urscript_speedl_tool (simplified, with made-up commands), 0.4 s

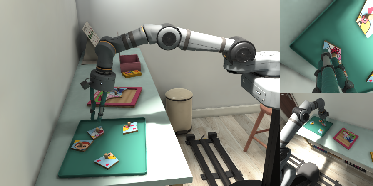R -204 546 1079, -22 98 -2, 98 22 1, 24. Base. Camera 614, -2 38 92, 100 5 0

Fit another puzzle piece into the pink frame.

speedl(in_tool([-0.058, 0.006, 0.025, 0.00, -0.01, -0.07]), a=5)
rq_move(208)
set_base([0.000, 0.000, 0.000])
